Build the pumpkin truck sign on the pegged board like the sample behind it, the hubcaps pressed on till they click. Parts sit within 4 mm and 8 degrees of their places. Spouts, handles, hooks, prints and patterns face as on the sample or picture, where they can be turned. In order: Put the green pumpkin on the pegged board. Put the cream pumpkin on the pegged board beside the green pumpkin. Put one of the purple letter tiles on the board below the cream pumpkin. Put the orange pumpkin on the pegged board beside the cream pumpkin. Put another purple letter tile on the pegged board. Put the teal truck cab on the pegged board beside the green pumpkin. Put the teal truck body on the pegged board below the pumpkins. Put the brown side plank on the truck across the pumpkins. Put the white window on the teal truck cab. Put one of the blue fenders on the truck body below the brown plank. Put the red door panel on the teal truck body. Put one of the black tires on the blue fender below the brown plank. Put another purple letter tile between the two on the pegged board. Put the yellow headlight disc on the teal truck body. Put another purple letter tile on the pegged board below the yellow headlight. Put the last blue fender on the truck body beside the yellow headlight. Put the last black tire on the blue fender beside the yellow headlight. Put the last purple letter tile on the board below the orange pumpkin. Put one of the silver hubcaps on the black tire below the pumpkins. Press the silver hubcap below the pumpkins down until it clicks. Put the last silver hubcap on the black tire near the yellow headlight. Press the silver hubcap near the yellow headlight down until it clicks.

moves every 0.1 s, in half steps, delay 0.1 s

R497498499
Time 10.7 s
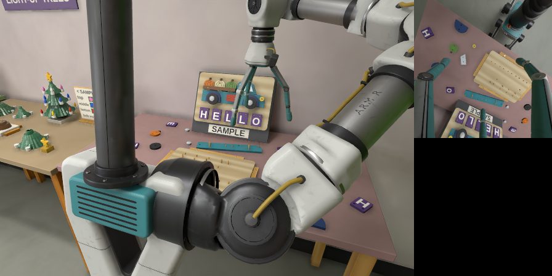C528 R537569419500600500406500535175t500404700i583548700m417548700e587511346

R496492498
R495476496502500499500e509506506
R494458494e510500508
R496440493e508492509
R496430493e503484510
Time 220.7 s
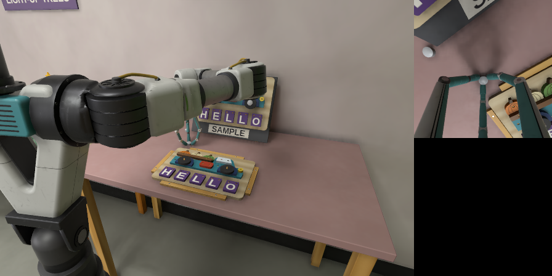C528 R479632493500600500511500401019t500485699i514508699m486508699e529544421

R496404467
R497408434
R496428402e546464441
R494456375
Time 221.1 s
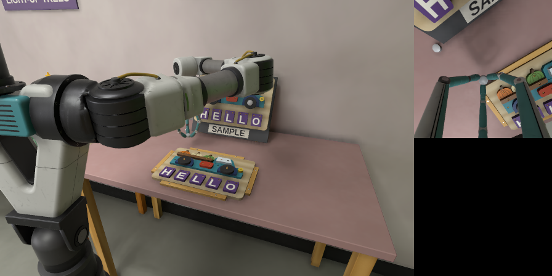C528 R479619487500600501511501401019t500485699i514508699m486508699e532538417

R495476360
R493492354
R493498357498502501500
R493508369
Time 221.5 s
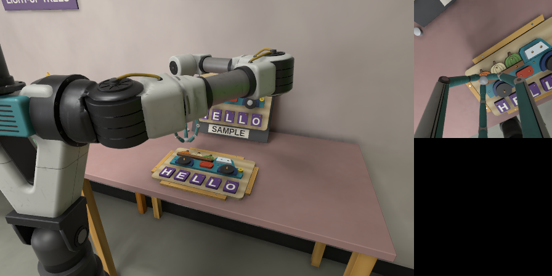C528 R479615466500600501511501401019t500485699i514508699m486508699e541535405

R493516385i494495498
R494524417
R495528449
R497522476
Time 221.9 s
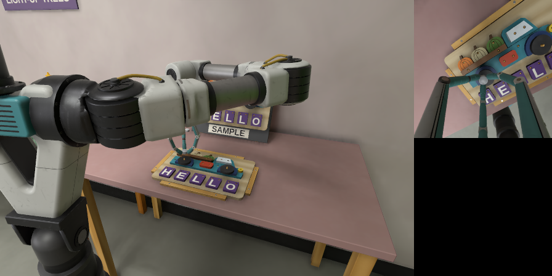C528 R478618448499600501510501400019t500485699i515508699m486508699e547537393

R498516489
hold
hold
R497500499i493497498m506496498
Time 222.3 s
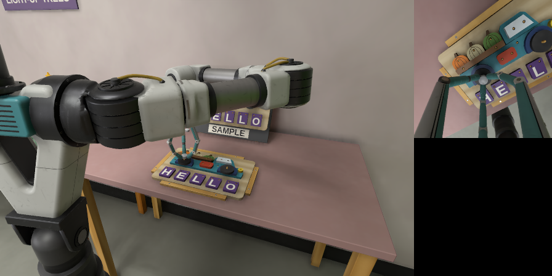C528 R478621446499600501510501400019t500485699i515508699m486508699e548539392

hold
hold
hold
R497498499499500498500
R496498500e498494504
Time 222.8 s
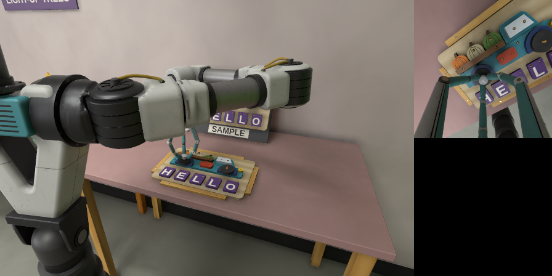C528 R478621446499600500510501400019t500485699i514508699m486508699e548539392

R496500500
R496502500
R496504498
R497506499
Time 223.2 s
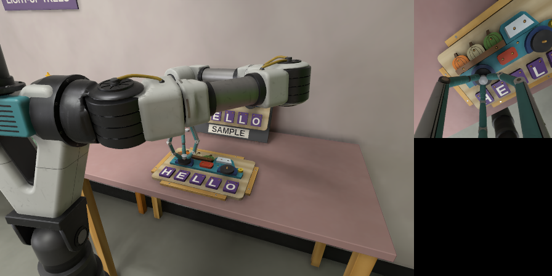C528 R478622447500600500510500400019t500485699i514508699m486508699e547538393

R496508498
R497508499
R497508499
hold
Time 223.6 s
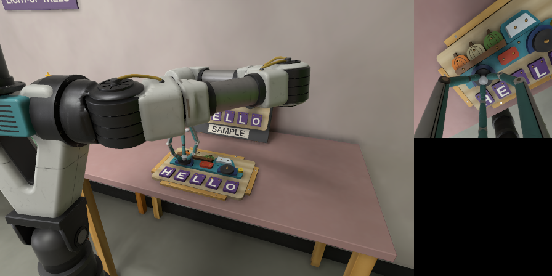C528 R478623447500600500510500400019t500485699i514508699m486508699e547538393

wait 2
R499498498t500502499i497498499m503498499
Rt500499500i500500501m500500501
R499496498i501500500m499500500
Rt500499500i501501500m499501500
R496494498t500498500i502501499m498501499
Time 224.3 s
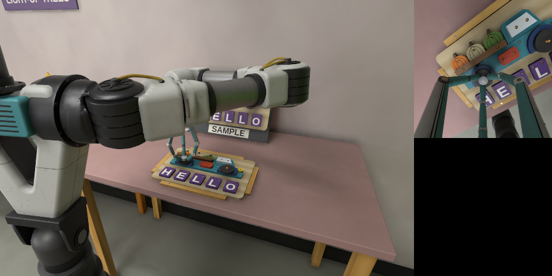C528 R478623447500600500510500400021t500484699i515509700m485508699e547539393

R496492498t500497500i503502500m498501500
R496478498t500496500m498501500
R498468497m498501500
R498470497t500498500m498501500
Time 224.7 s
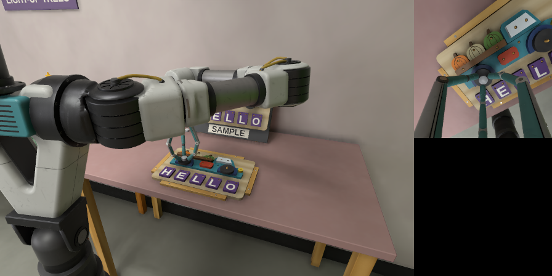C528 R478622447500600500510500400027t500480699i518511699m483510699e547538393

Ri501500500
hold
R497494499
R497496499
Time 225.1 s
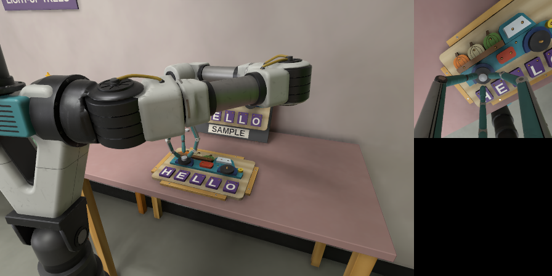C528 R478619446500600500510500400030t500478699i519511699m481511699e547537393

hold
Rt500501500i498499500m501500500
Rt500504500i496498500m503498500
R499500498
Rt500504500i496498500m503498500
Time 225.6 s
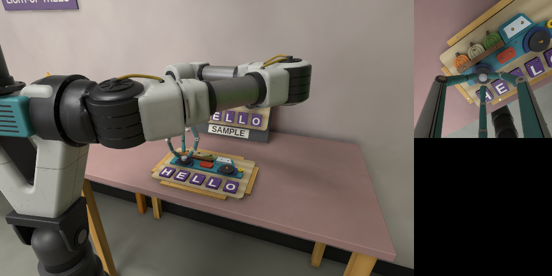C528 R478619447500600500510500400027t500480699i517510699m482510699e547537393

R499502498t500504500i496498500m503499500
Ri496498500m503499500
Rt500504500i496498500m503498500
R497500499i496498500m503498500
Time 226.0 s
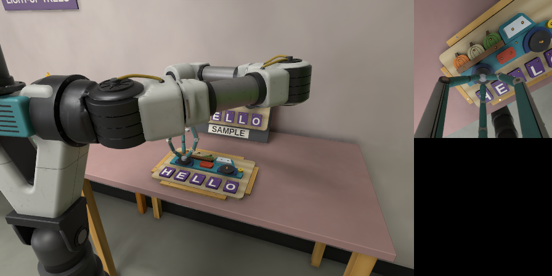C528 R478619446500600500510500400017t500485699i512507699m486508699e547538393

R496502498t500504500i496498500m503498500
Rt500503500i496498500m503498500
R496502498t500504500i496498500m503498500
R497504499t500504500i496497500m503498500
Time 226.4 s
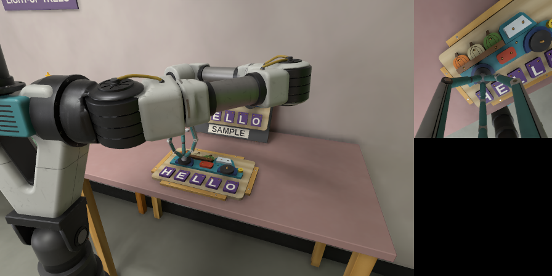C528 R478620446500600500510500400007t500490699i507504699m490506699e547538393

R497506499i496497500m503499500
R499510498t500504500m503499500
R497514499t500504500m503498500
R497520499t500499500m504498500
